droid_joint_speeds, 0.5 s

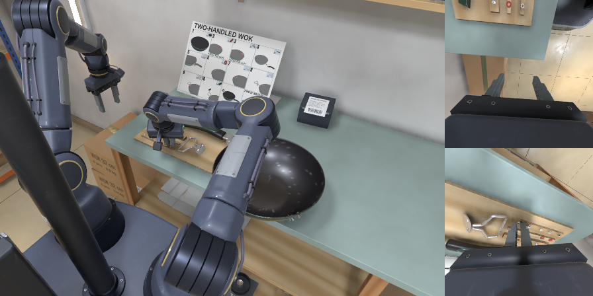R joints -14 81 56 85 -95 68 67, 453 202 32, 32 19 -93, -50 87 0, 7. L joints 5 30 -35 86 0 57 55, 446 468 103, -1 0 -100, -100 1 1, 61. Torso joints 527. Base. Camera -153 -374 746, 63 38 -67, 52 -85 0

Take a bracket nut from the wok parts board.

[0.00, -0.14, 0.07, 0.02, 0.14, 0.08, -0.06, 0.96, 0.00, 0.00, 0.00, 0.00, 0.00, 0.00, 0.00, 0.45, 0.000, 0.000, 0.000, 0.000]
